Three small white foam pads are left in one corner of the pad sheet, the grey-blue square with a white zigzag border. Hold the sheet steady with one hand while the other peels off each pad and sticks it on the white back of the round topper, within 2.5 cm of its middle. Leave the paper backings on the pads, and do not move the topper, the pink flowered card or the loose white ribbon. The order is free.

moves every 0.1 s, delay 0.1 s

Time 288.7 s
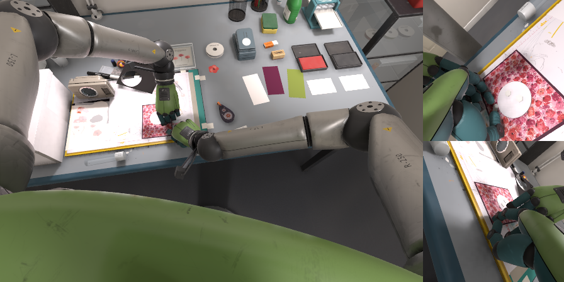C566 R469670322496598517425485565000t532578594i529610621m506540564r490538559l478537555e568590295 L454670347500600500497500600005t517467606i518439608m506456574r490460566l479461560e413566329

hold
hold
hold
hold
hold
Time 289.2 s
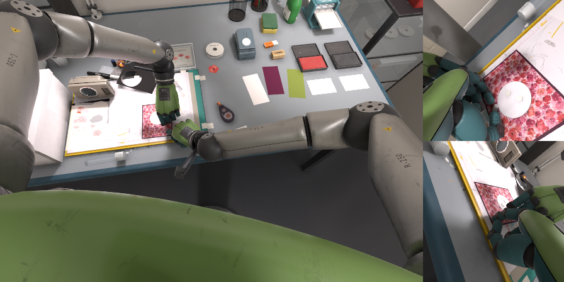C566 R469670322496598517425485565000t532578594i529610621m506540564r490538559l478537555e568590295 L454670347500600500497500600005t517467606i518439608m506456574r490460566l479461560e413566329

hold
hold
hold
hold
hold
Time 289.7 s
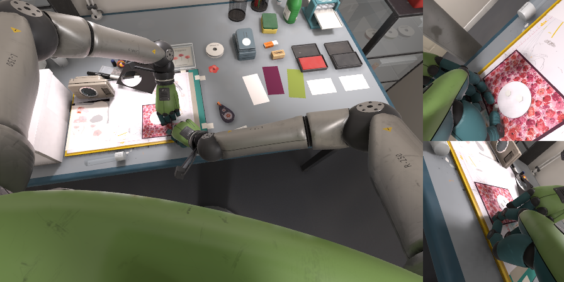C566 R469670322496598517425485565000t532578594i529610621m506540564r490538559l478537555e568590295 L454670347500600500497500600005t517467606i518439608m506456574r490460566l479461560e413566329

hold
hold
L499500500500499500500
L497500501500497500500
L496501502500496500500
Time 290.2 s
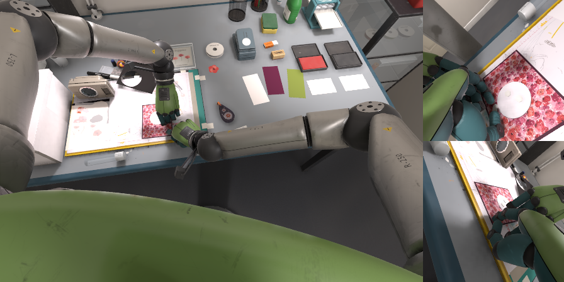C566 R469670321496598517425485565000t532578594i529610621m506540564r490538559l478537555e568590295 L453670347500600500496500600005t517467606i518439608m506456574r490460566l479461560e412566329

L496501502500496500500
L496501501500496500500
Ri499498500 L496500501501496500500
L497500501501496500500
L499501501
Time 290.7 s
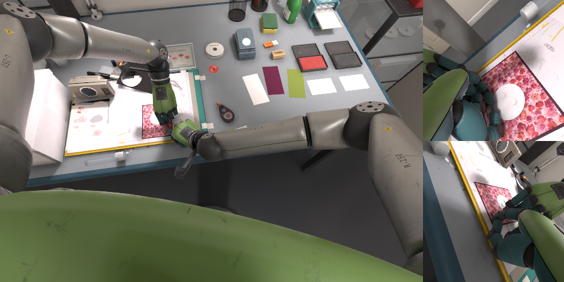C566 R469670321496598517425485565000t532578594i528610621m506540564r490538559l478537555e568590295 L451670347500600500489500599005t517467606i518439608m506456574r490460566l479461560e410566328

R500500500i500499501 L500500500500500500500
hold
Ri500498501
Ri501499501
hold
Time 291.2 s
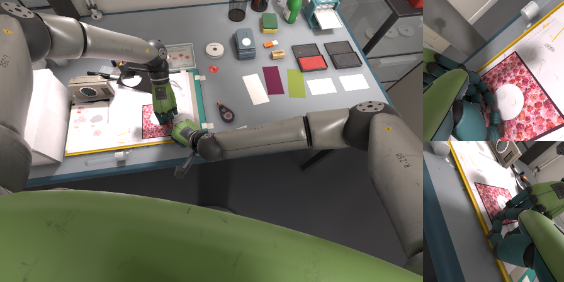C566 R469670321496598517425486565000t532578594i528609622m506540564r490538559l478537555e568590295 L451670348500600500488500599005t517467606i518439608m506456574r490460566l479461560e409566328

hold
Ri501500500
Ri500499500
hold
Ri500500499
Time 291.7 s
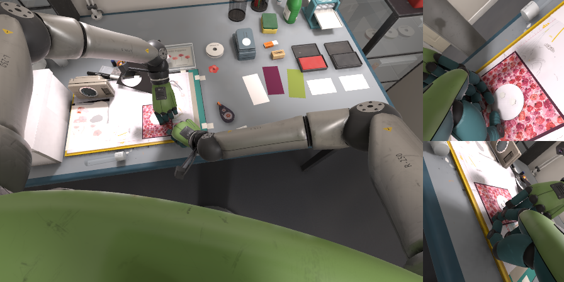C566 R469670321496598517425485565000t532578594i529609622m506540564r490538559l478537555e568590295 L451670348500600500488500599005t517467606i518439608m506456574r490460566l479461560e409566328

hold
hold
Ri500499501
Ri500498501
Ri500499501
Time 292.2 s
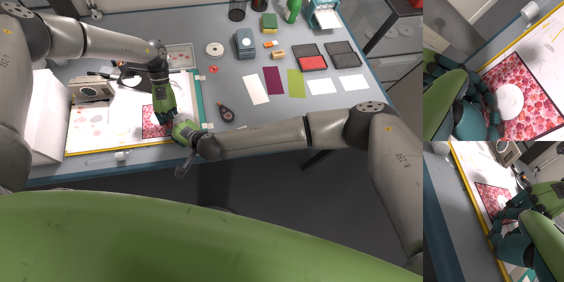C566 R469670321496598517425486565000t532578594i529610621m506540564r490538559l478537555e568590295 L451670348500600500488500599005t517467606i518439608m506456574r490460566l479461560e409566328

hold
hold
hold
hold
Ri501500500 L499501501
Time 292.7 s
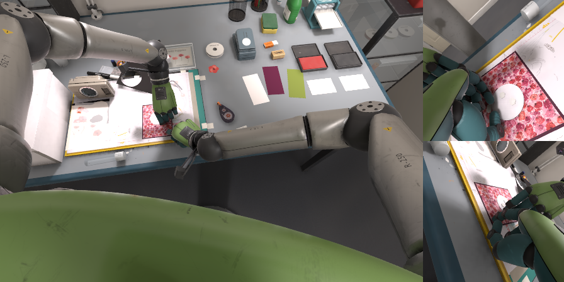C566 R469670321496598517425485565000t532578594i529610622m506540564r490538559l478537555e568590295 L451670348500600500488500599005t517467606i518439608m506456574r490460566l479461560e409566328

hold
L500501500
hold
L500501500
L500501500
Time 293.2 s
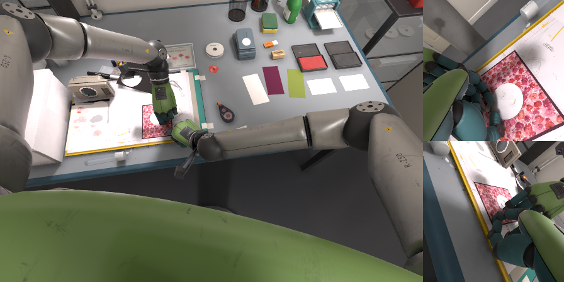C566 R469670321496598517425485565000t532578594i529610621m506540564r490538559l478537555e568590295 L451671348500600500488500599005t517467606i518439608m506456574r490460566l479461560e410567328

L500501500
Ri500499500 L500501500
hold
hold
L500501500
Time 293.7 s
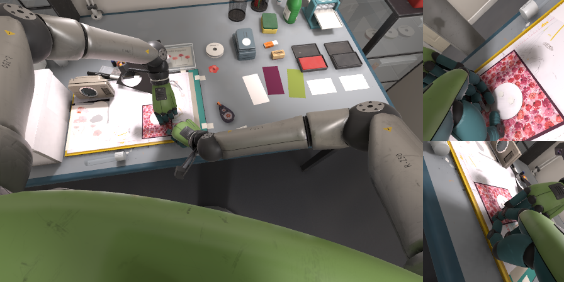C566 R469670321496598517425486565000t532578594i529610621m506540564r490538559l478537555e568590295 L451671348500600500488500599004t517467606i518439608m506456574r490460566l479461560e410567328

hold
R500500500 L500500500
hold
Ri499499500
hold
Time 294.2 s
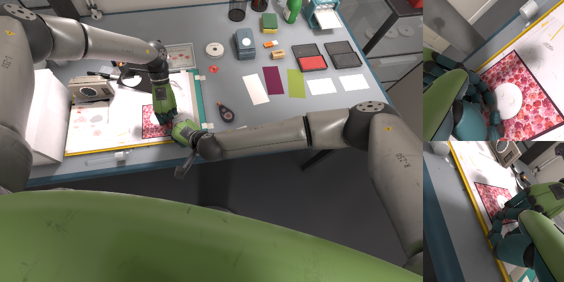C566 R469670321496598517425486565000t532578594i529610621m506540564r490538559l478537555e568590295 L451671348500600500488500599004t517467606i518439608m506456574r490460566l479461560e410567328

hold
hold
Ri500499501
Ri500498501
Ri500499501 Li499500501
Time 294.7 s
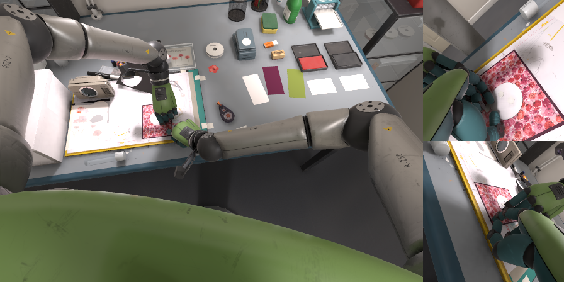C566 R469670321496598517425486565000t532578594i528610621m506540564r490538559l478537555e568590295 L451671348500600500488500599004t517467606i518439608m506456574r490460566l479461560e410567328

hold
hold
hold
Ri501500500
hold
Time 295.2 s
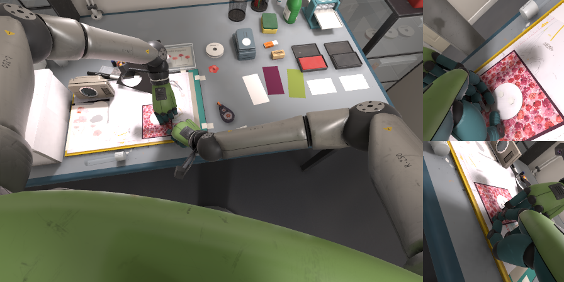C566 R469670321496598517425486565000t532578594i528609622m506540564r490538559l478537555e568590295 L451671348500600500488500599005t517467606i518439608m506456574r490460566l479461560e410567328

hold
hold
hold
Ri500500499
hold
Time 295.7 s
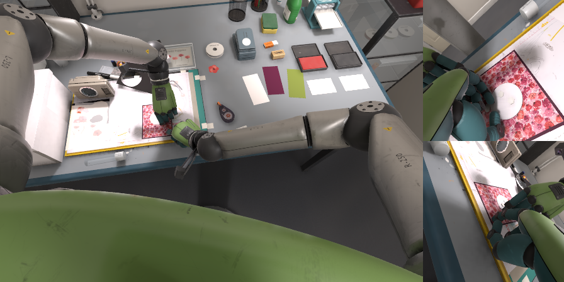C566 R469670321496598517425486565000t532578594i529610622m506540564r490538559l478537555e568590295 L451671348500600500488500599005t517467606i518439608m506456574r490460566l479461560e410567328

hold
Ri500499500
Ri500498501 L501500500
hold
L501500501i500499499
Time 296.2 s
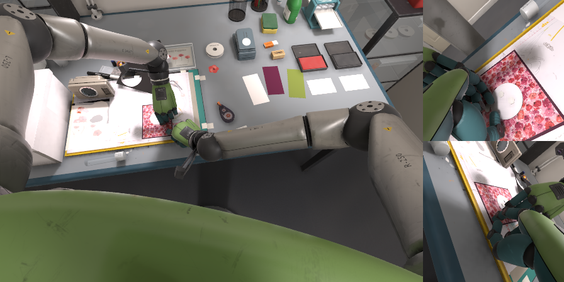C566 R469670321496598517425486565000t532578594i529609621m506540564r490538559l478537555e568590295 L451671348500600500488500599005t517467606i518439608m506456574r490460566l479461560e410567328

L501500501
hold
Ri500499501 L501500501
Li500501500
Ri500500501 L501500500
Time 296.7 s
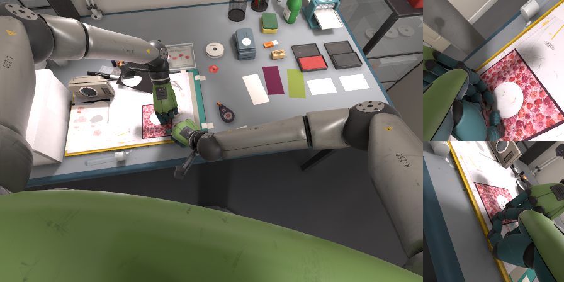C566 R469670321496598517425486565000t532578594i529609622m506540564r490538559l478537555e568590295 L452671348500600500488500599005t517467606i518438607m506456574r490460566l479461560e410567328

L501500500
Ri500501500
Ri500501499
hold
Ri500501499
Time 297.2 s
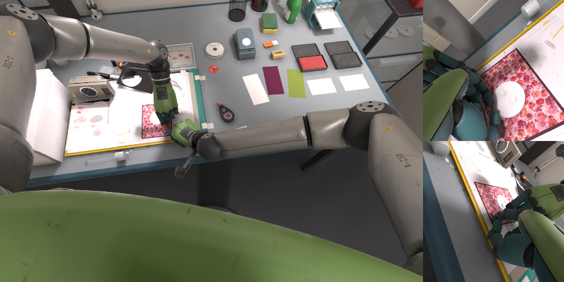C566 R469670321496598517425486565000t532578594i529610621m506540564r490538559l478537555e568590295 L452671348500600500488500599005t517467606i518439607m506456574r490460566l479461560e411567328

Ri500499500
hold
hold
hold
Ri500499501
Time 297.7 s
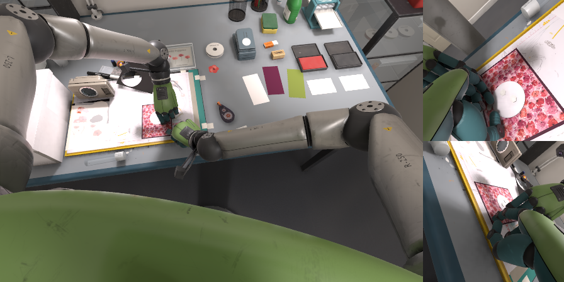C566 R469670321496598517425486565000t532578594i529610621m506540564r490538559l478537555e568590295 L452671348500600500488500599005t517467606i518439607m506456574r490460566l479461560e411567328

hold
hold
hold
Ri500499500
hold
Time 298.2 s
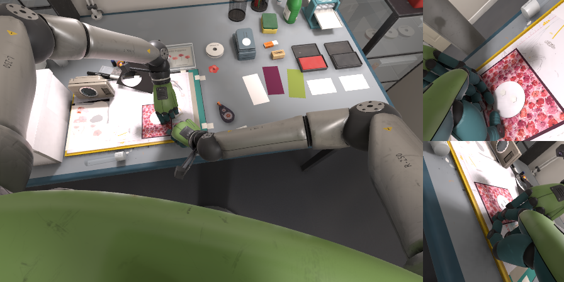C566 R469670321496598517425486565000t532578594i529610622m506540564r490538559l478537555e568590295 L452671348500600500488500599005t517467606i518439607m506456574r490460566l479461560e411567328

hold
hold
L500499500
L501499499499499500500
L502499498
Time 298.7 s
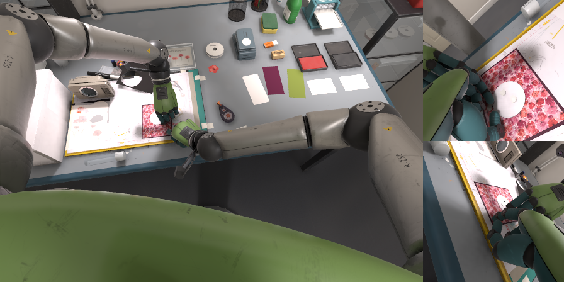C566 R469670321496598517425486565000t532578594i529610621m506540564r490538559l478537555e568590295 L452671348500600500488500599005t517467606i518439607m506456574r490460566l479461560e410567328

L503500497499500500500
L504500497499500500500
L504500497498500499500
L503500497
L501501498
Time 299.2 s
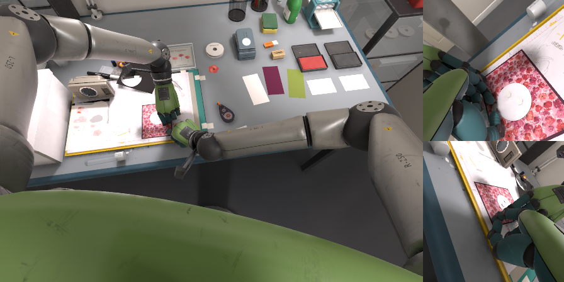C566 R469670321496598517425486565000t532578594i529610621m506540564r490538559l478537555e568590295 L454670346501600497487503599005t517467606i518439607m506456574r490460566l479461560e411568329

Ri499498500
L500501500
hold
hold
hold
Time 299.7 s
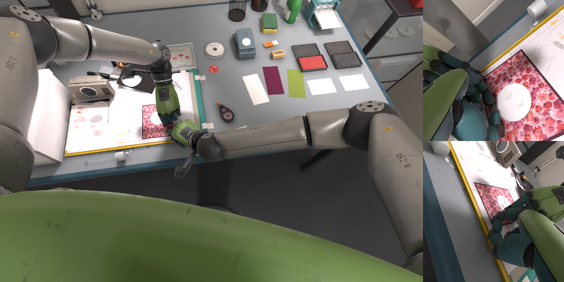C566 R469670321496598517425486565000t532578594i528609621m506540564r490538559l478537555e568590295 L454671346501600497487503599005t517467606i518439607m506456574r490460566l479461560e411568329

Ri501500501
hold
Ri501499501
hold
Ri500499500
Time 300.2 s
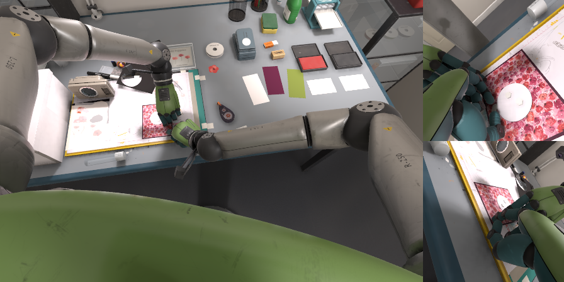C566 R469670321496598517425486565000t532578594i529609622m506540564r490538559l478537555e568590295 L454671346501600497487503599005t517467606i518439607m506456574r490460566l479461560e411568329

hold
hold
hold
Ri501500500
Ri501500500
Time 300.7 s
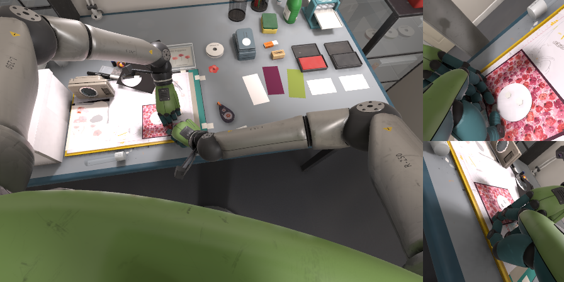C566 R469670321496598517425486565000t532578594i529609621m506540564r490538559l478537555e568590295 L454671346501600497487503599005t517467606i518439607m506456574r490460566l479461560e411568329

Ri501500500
Ri499500500
Ri499500500
R500501500 L502500499
hold
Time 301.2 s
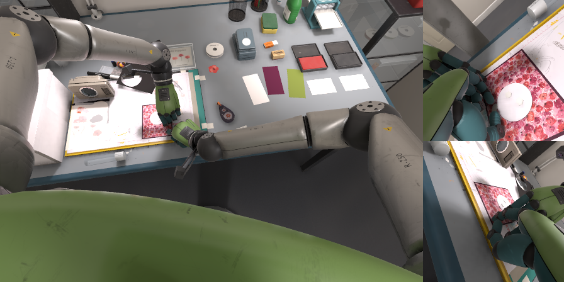C566 R469670321496598517425486565000t532578594i529610621m506540564r490538559l478537555e568590295 L454671346501600497487503599005t517467606i518439607m506456574r490460566l479461560e411568329

hold
hold
hold
hold
hold
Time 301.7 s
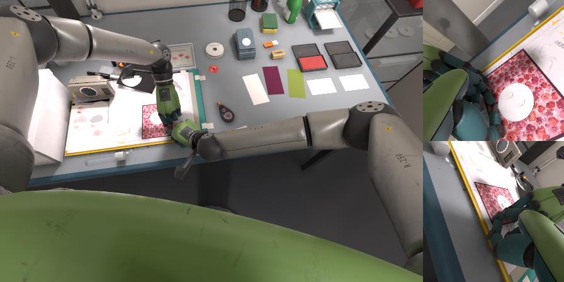C566 R469670321496598517425486565000t532578594i528610621m506540564r490538559l478537555e568590295 L454671346501600497487503599005t517467606i518439607m506456574r490460566l479461560e411568329

Ri501499500
L500501500
hold
Ri500499501
hold
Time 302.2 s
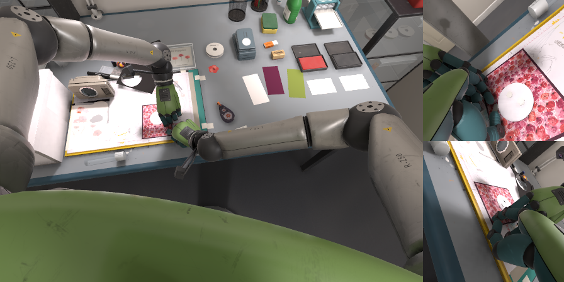C566 R469670321496598517425486565000t532578594i529610621m506540564r490538559l478537555e568590295 L454671346501600497487503599005t517467606i518439607m506456574r490460566l479461560e412568329

L500501500
hold
hold
hold
L500501500
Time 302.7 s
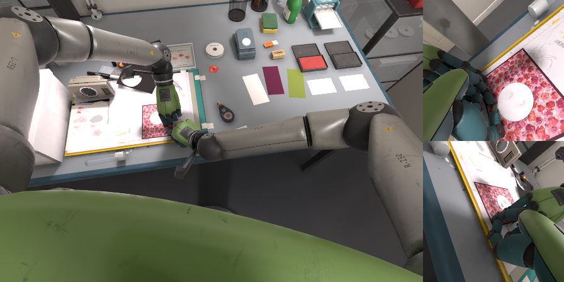C566 R469670321496598517425485565000t532578594i529610622m506540564r490538559l478537555e568590295 L454671346501600497487503599005t517467606i518439607m506456574r490460566l479461560e412568329

hold
hold
R500500500500500500500
hold
Ri499499500
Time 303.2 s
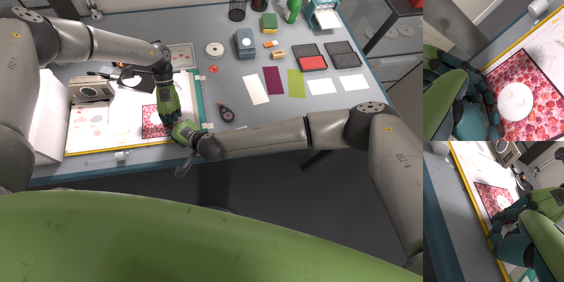C566 R469670321496598518425485565000t532578594i529610622m506540564r490538559l478537555e568590295 L454672346501600497487503599005t517467606i518439607m506456574r490460566l479461560e412568329

hold
hold
hold
hold
Lt501500501
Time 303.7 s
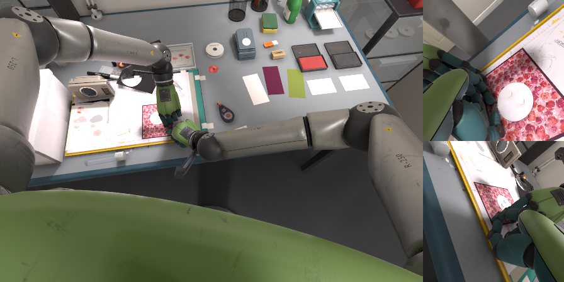C566 R469670321496598517425485565000t532578594i528610621m506540564r490538559l478537555e568590295 L454672346501600497487503599005t517467606i518439607m506456574r490460566l479461560e412568329

hold
hold
Ri501500500
Lt500501500
hold
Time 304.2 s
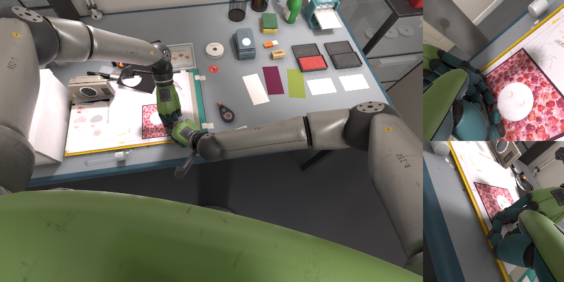C566 R469670321496598518425485565000t532578594i529610621m506540564r490538559l478537555e568590295 L455671346501600497487503599004t518467607i518439607m506456574r490460566l479461560e412568329

hold
hold
hold
hold
hold
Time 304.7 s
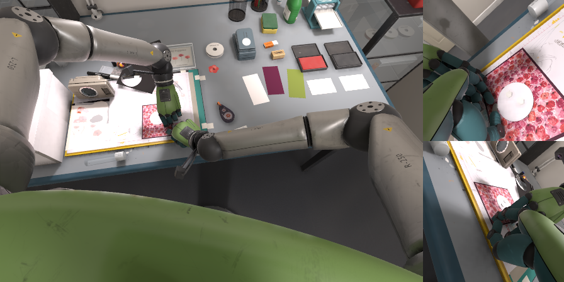C566 R469670321496598518425485565000t532578594i529610621m506540564r490538559l478537555e568590295 L454672346501600497487503599005t518467606i518439607m506456574r490460566l479461560e412568329

hold
L500500501
hold
L500500501
Ri499500500 L500500501
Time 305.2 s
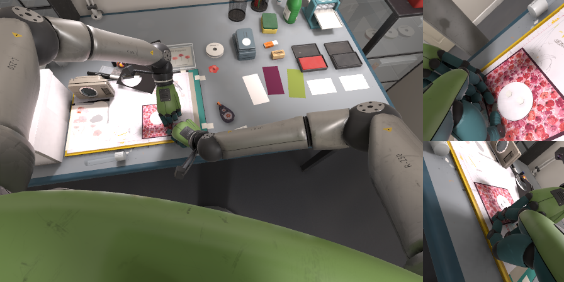C566 R469670321496598517425485565000t532578594i529610621m506540564r490538559l478537555e568590295 L454671346501600497487503599005t518467606i518439607m506456574r490460566l479461560e412568329

L500500502
hold
L500500501
hold
L500500501
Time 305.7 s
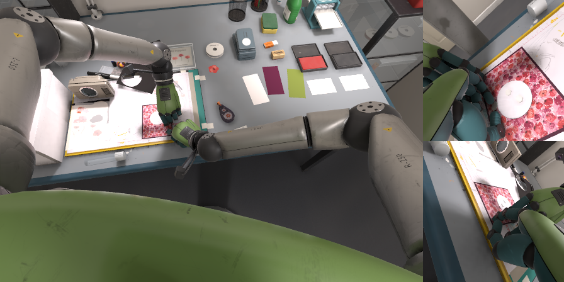C566 R469670321496598517425485565000t532578594i528610621m506540564r490538559l478537555e568590295 L454671347501600497487503599005t518467606i518439607m506456574r490460566l479461560e412569329

Ri501500501
hold
hold
Ri500501500
Ri500499500
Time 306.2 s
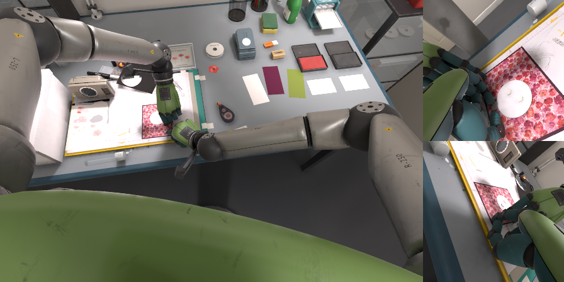C566 R469670321496598518425485565000t532578594i529611622m506540564r490538559l478537555e568590295 L454671347501600497487503599005t518468606i518439607m506456574r490460566l479461560e412569329

Ri500500499
hold
hold
Ri500498500
hold
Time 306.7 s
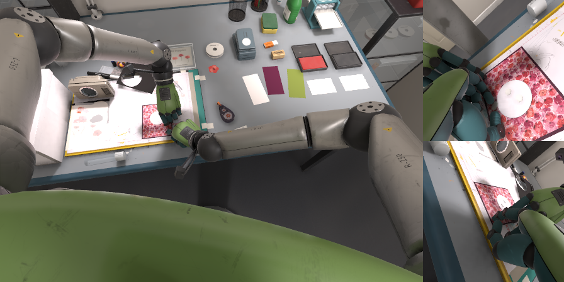C566 R469670321496598517425485565000t532578594i529611621m506540564r490538559l478537555e568590295 L454671347501600497487503599005t518468606i518439607m506456574r490460566l479461560e412569329

hold
Ri500498501
hold
hold
Ri500499501
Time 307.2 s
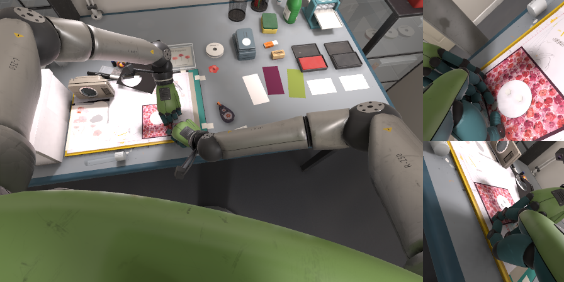C566 R469670321496598517425485565000t532578594i529609621m506540564r490538559l478537555e568590295 L454671347501600497487503599005t518468606i518439607m506456574r490460566l479461560e412569329

Ri500500501
L500500499
hold
L500500499
Ri499499500 L500500498
